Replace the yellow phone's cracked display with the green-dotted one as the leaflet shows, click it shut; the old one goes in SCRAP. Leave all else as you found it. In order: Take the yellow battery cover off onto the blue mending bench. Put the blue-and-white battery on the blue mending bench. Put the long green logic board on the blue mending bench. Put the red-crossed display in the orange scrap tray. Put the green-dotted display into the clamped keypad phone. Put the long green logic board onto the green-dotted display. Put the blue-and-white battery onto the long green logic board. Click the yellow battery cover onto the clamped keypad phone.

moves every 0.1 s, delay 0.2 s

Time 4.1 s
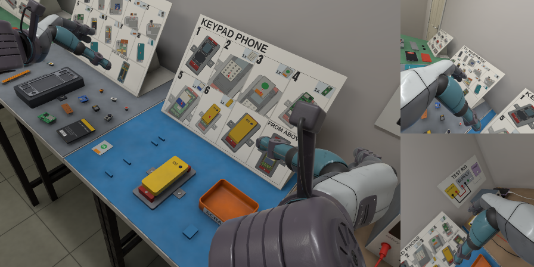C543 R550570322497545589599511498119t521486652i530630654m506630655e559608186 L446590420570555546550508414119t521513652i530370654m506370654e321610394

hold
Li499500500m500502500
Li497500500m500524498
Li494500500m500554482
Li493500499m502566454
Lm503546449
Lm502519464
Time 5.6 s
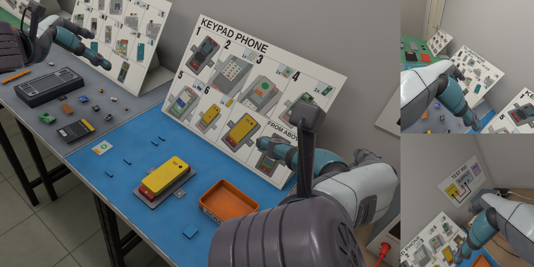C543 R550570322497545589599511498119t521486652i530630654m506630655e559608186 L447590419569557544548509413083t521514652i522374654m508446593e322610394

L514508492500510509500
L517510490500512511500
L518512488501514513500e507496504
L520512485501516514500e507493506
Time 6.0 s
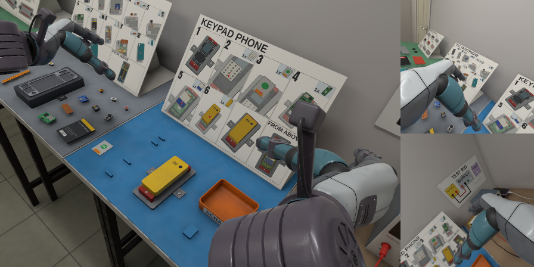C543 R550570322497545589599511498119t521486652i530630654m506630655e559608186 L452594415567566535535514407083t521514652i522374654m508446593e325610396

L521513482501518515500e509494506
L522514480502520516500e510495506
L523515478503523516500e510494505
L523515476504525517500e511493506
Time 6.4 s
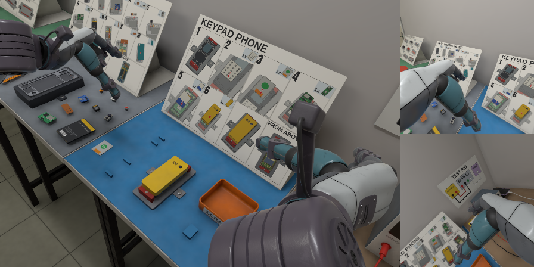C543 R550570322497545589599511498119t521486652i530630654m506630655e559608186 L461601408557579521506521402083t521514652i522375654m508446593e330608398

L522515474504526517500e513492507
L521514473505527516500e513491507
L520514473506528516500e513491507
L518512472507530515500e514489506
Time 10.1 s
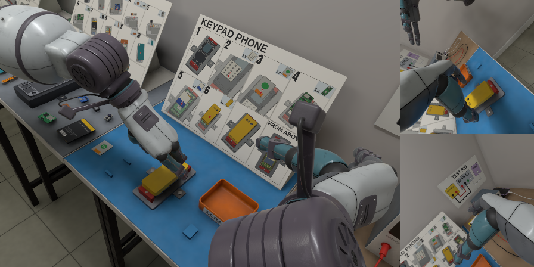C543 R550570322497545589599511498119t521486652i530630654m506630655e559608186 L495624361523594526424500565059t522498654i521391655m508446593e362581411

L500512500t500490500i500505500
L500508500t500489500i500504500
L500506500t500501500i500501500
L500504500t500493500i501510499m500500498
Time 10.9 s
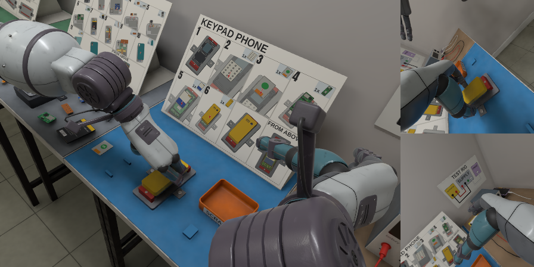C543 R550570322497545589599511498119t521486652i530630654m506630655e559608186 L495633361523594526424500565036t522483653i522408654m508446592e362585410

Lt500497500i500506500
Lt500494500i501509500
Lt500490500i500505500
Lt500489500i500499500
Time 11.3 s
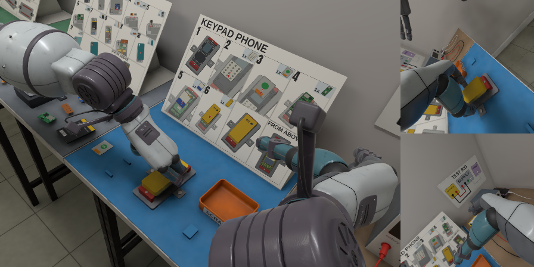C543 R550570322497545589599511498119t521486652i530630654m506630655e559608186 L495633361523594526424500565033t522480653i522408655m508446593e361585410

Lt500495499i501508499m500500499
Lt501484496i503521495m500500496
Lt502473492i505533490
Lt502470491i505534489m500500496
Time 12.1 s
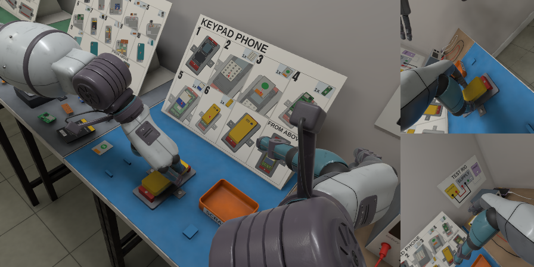C543 R550570322497545589599511498119t521486652i530630654m506630655e559608186 L495633361523594526424500565024t522473653i523411654m509446586e362585410

hold
L499497499m500500496
L499495499500501500500
L499492499
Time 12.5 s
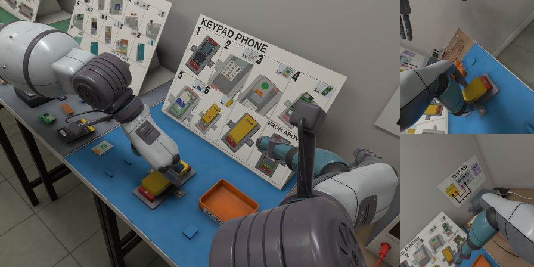C543 R550570322497545589599511498119t521486652i530630654m506630655e559608186 L495633361523594526424500565024t522473653i523411655m509446582e362585410

L499493500m500499499
L499493500
L500493500
L500492501
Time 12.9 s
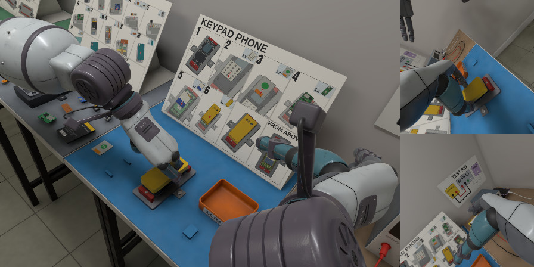C543 R550570322497545589599511498119t521486652i530630654m506630655e559608186 L495630361523594526424500565025t522473653i524412655m509445579e361584410

L499490503
L494489512
L488490522
L481494533e468494498
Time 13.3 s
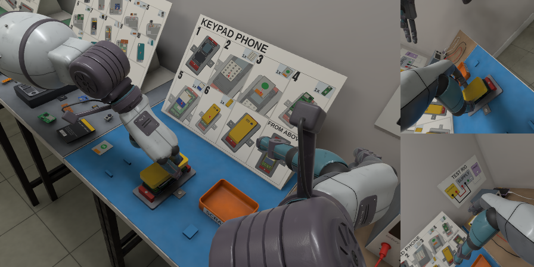C543 R550570322497545589599511498119t521486652i530630654m506630655e559608186 L495627362523594526424500565025t522473653i524412655m509445579e361582410

L477498541e463496496
L475500546e462498494
L474501547499499500500e462497493
L474500546
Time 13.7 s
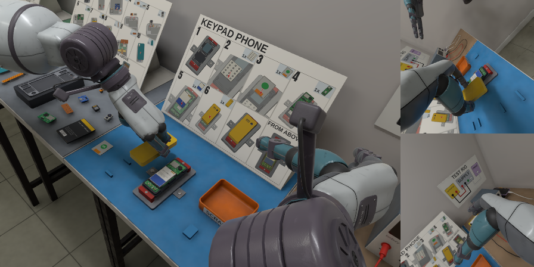C543 R550570322497545589599511498119t521486652i530630654m506630655e559608186 L486624377523594526424500566025t522473653i524412655m509445579e349580409

L475501546
L477504542
L480509536t505468490i504534489
L487518524
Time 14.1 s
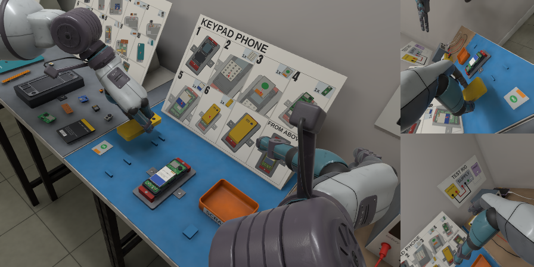C543 R550570322497545589599511498119t521486652i530630654m506630655e559608186 L473625398523594525424501565025t522473653i524412655m509445579e331581405

L494525514e495504498
L498524505
L500517502
L500509499
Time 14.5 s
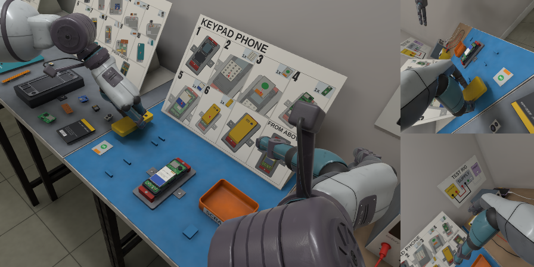C543 R550570322497545589599511498119t521486652i530630654m506630655e559608186 L469633405523594525424501565025t523473653i523412654m509445579e328582403

hold
hold
L500500500
hold
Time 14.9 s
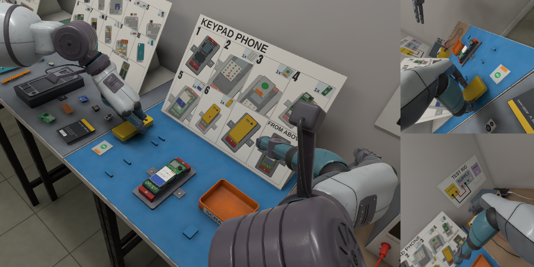C543 R550570322497545589599511498119t521486652i530630654m506630655e559608186 L469636405523594526424501565025t523473653i523412654m509445579e328584403

Lt502468491
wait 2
L500503500
L500505501501501500500
L500506501501502500500
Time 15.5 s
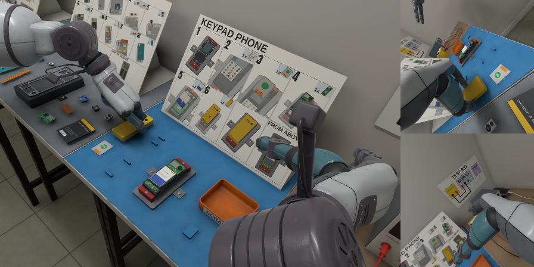C543 R550570322497545589599511498119t521486652i530630654m506630655e559608186 L469636405523594526424501565025t523473653i523412654m509445579e328584403

L500505500t502475494i503526493
L500503500500501501500t501492499i501509499
Lt500501500i501500500
Li501500500
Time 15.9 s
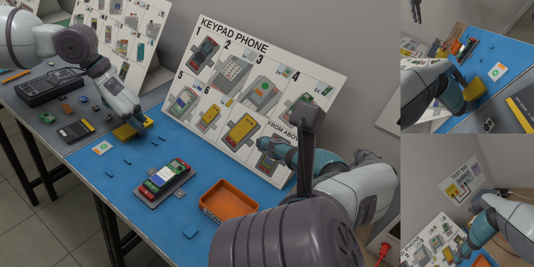C543 R550570322497545589599511498119t521486652i530630654m506630655e559608186 L469639405523594526425500566025t523474653i522412654m509445579e328584403

Li500499500
Lt500499500i500499500
Lt501502500i500497500
Lt500506500i499493500m500501504
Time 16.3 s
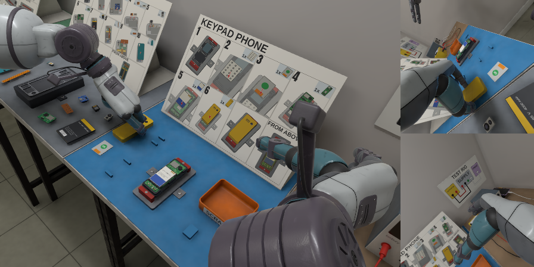C543 R550570322497545589599511498119t521486652i530630654m506630655e559608186 L469639406523594526425500567029t523476653i523410655m509445579e328584403

Lt499506500i499492500m500501508
Li499493500m500502509
Lt499502500i499495500m500500508
Lt499499500m500499506
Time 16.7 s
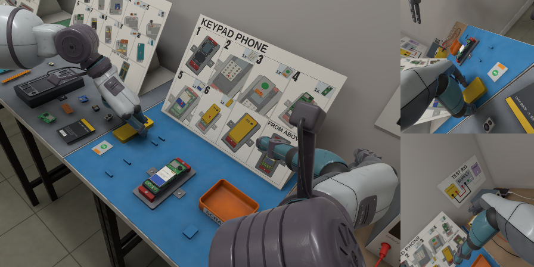C543 R550570322497545589599511498119t521486652i530630654m506630655e559608186 L469639406523594526425500567036t522481653i522404655m509446585e328584403

Lm500499504
Lt500498500i499500500
hold
L501499500t500503500i500498500
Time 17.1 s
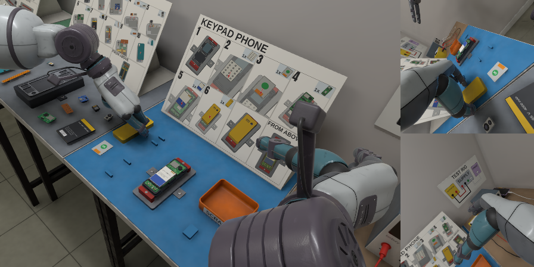C543 R550570322497545589599511498119t521486652i530630654m506630655e559608186 L469639406523594526425500567038t521481653i521400655m509446593e328585403

L500495500t500505500i500497500
L500489500i501499500
L500482500
L500477500
L500480500
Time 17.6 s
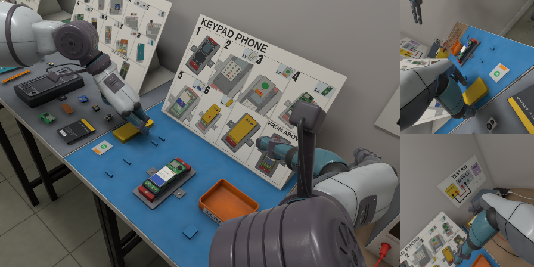C543 R550570322497545589599511498119t521486652i530630654m506630655e559608186 L469636406523594526425500567043t521485653i521398655m509446593e328584403

L500485500
L500493500
L500498500e499496500
hold
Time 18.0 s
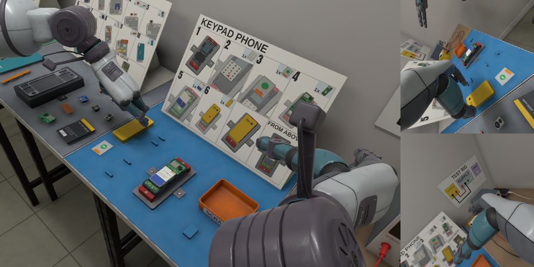C543 R550570322497545589599511498119t521486652i530630654m506630655e559608186 L469628406523594526425500567043t521485653i522399655m509446593e329582403

hold
hold
Lt500503501i499496501
Lt500512501i499487501
Lt500520500i500478499
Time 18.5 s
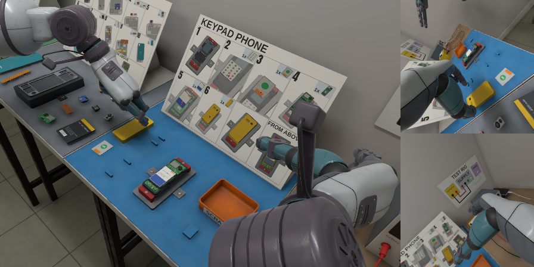C543 R550570322497545589599511498119t521486652i530630654m506630655e559608186 L469628406523594526425500567043t521486653i522399655m509446593e328581404

Lt501523498i501479497
Lt501517498i501486498
Lt500509498
hold
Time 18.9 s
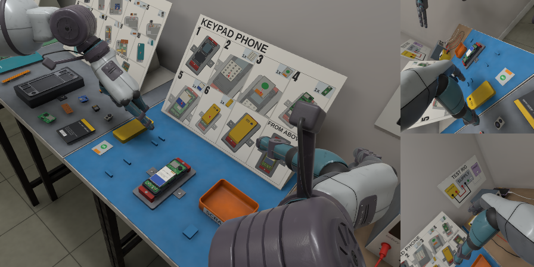C543 R550570322497545589599511498119t521486652i530630654m506630655e559608186 L469628406523594526425500567078t521509653i521375654m509446593e328581404

Li500499500
hold
Lt500494502i500510502
L501500498t500490502i500512502
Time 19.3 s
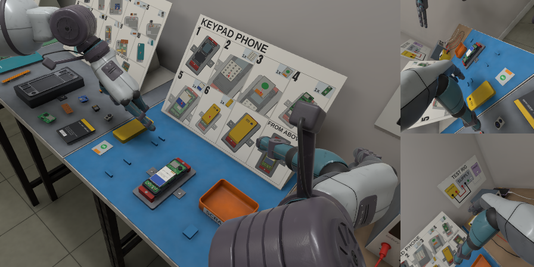C543 R550570322497545589599511498119t521486652i530630654m506630655e559608186 L469628406523594526425500567086t521514652i522370653m509446593e328581403

L502500496t500488501i500510501
L504500493499500501500t500488500i499507500
L505500491498500501500t500491500i499508500
L506500489498500502500t500491500i500510500
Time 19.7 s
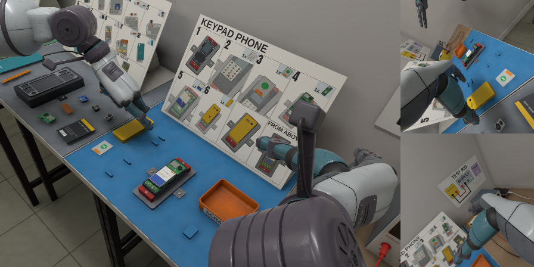C543 R550570322497545589599511498119t521486652i530630654m506630655e559608186 L469628404523594526425500567068t521502654i522383655m509446593e329581404

L507501487498500502500t500491500i500510498
L509501484497500502500t500490495i501510492
L510501482497500503500t501490490i502510487
L511500481496499503500t502491485i503509483e516499504
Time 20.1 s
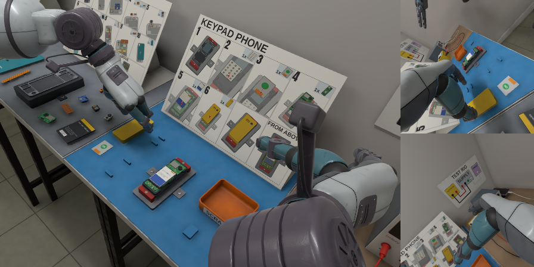C543 R550570322497545589599511498119t521486652i530630654m506630655e559608186 L472628399520595523425500567049t521490653i521396653m509446593e332581405

L511501479496499503500t502494488i502509489e517497504
L511501479497500503500t501494490i501503495
L511502479497500503500t501494494i501503499
L511501479496500503500i500503500
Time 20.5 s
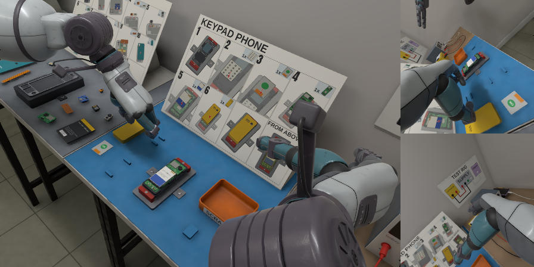C543 R550570322497545589599511498119t521486652i530630654m506630655e559607186 L477629391516597518425500566031t524479638i525409636m509446593e339581407

L511501479496500503500
L512501479496499503500t500499500i500502500
L512501479496499503500t500497500e520498503
L511501479496500503500t500498500i500502499
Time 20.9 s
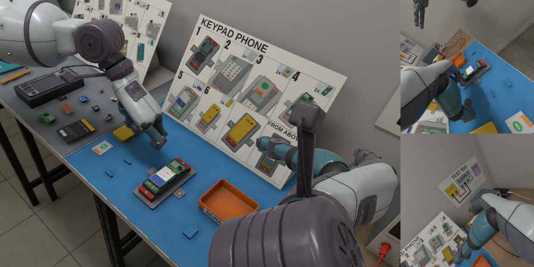C543 R550570322497545589599511498119t521486652i530630654m506630655e559607186 L482629382511599513425500566024t524474633i525412636m509446593e347582409

L511500479497500503500t500500499i500500499
L511501479497500503500t500499500
L511501479496500503500i500499500
L511501481496499503500
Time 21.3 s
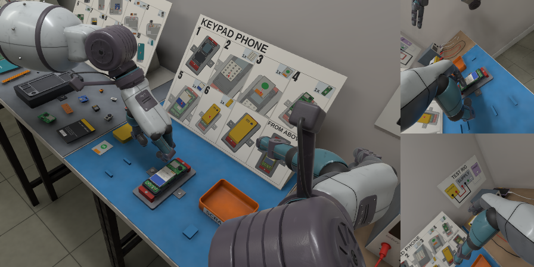C543 R550570322497545589599511498119t521486652i530630654m506630655e559608186 L488629371506600507424500565022t524472633i525413635m509446593e358582410

L510501482497499503500
L509502484497500502500e514497501
L507502487498500502500e513499500
L505503490498500501500e509500500
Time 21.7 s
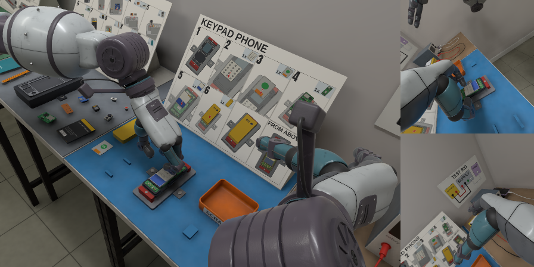C543 R550570322497545589599511498119t521486652i530630654m506630655e559608186 L491630364502600502424500565021t524470633i525413635m509446593e364582411

L504504492498500501500e506502500
L502505496
L501504498
hold
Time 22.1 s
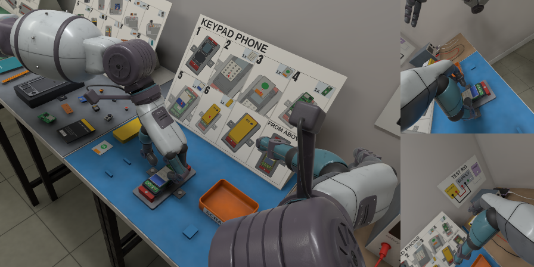C543 R550570322497545589599511498119t521486652i530630654m506630655e559608186 L494631360500600500424500565021t524470633i525413635m509446593e368582411

hold
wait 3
L500504500
L501508500
L501509500
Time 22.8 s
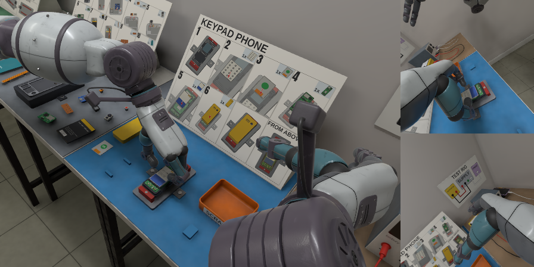C543 R550570322497545589599511498119t521486652i530630654m506630655e559608186 L494632360500600500424501565021t524470633i525413635m509446593e368583411

L500507500
L500504500
hold
hold
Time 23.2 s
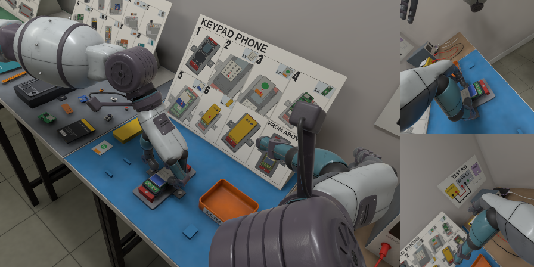C543 R550570322497545589599511498119t521486652i530630654m506630655e559608186 L494636360500600500424501565021t524470633i525413635m509446593e368585411

Lt500499500i500501500
Lt500495500i500504501
hold
Li501505500
Li501505500
Lt500501500
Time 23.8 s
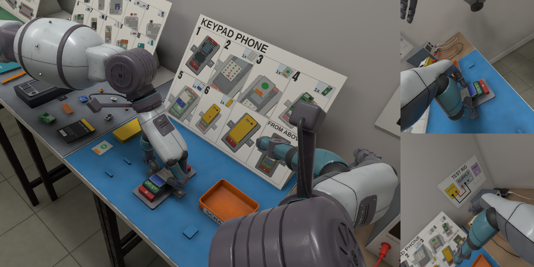C543 R550570322497545589599511498119t521486652i530630654m506630655e559608186 L494636360500600500424501565016t524467633i525416636m509446593e369585410

Lt501496498i501507497m500500499
Lt501488495i502512494m500501496
Lt501484493i502515492
Lt501486494i502513493m500500496
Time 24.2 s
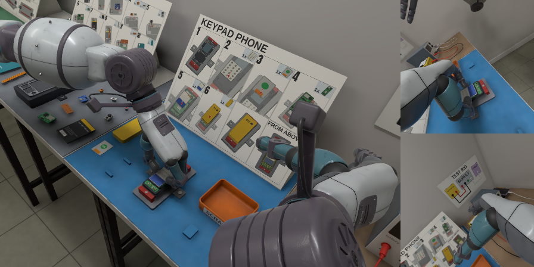C543 R550570322497545589599511498119t521486652i530630654m506630655e559608186 L494636360500600500424501565015t524467634i526419636m509446592e369585410

Li503514494m500500496
Lt501487495m500500496
L500500500500499500500i502513494m500500496
Lt501488496i502512495m500500496
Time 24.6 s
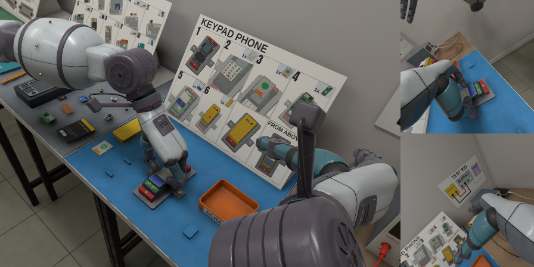C543 R550570322497545589599511498119t521486652i530630654m506630655e559608186 L494636360500600500424500565014t524467634i526419636m509446587e369585410

Lt501489496m500500496
Li502511496m500500497
L500497500t501490496m500499497
L499493500t500490496
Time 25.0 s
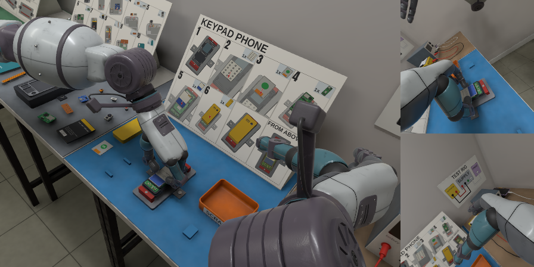C543 R550570322497545589599511498119t521486652i530630654m506630655e559608186 L494636360500600500423500564014t525467634i527419636m509446581e368585410

L499489502t500491496i500510495m500498499
L499487507i500509496
L497489519t501492497
L495493532i502508496e489497500
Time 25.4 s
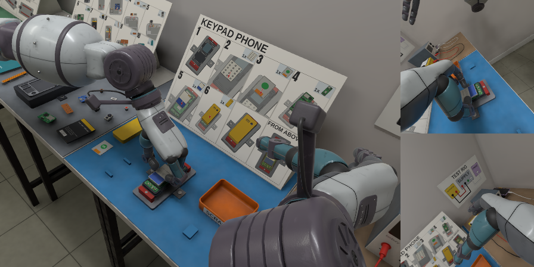C543 R550570322497545589599511498119t521486652i530630654m506630655e559608186 L494633360500600500423501564015t524467634i526419636m509445579e368584411

L493497543e485497500
L493499550t500492497e484498500
L493501552
L493504550
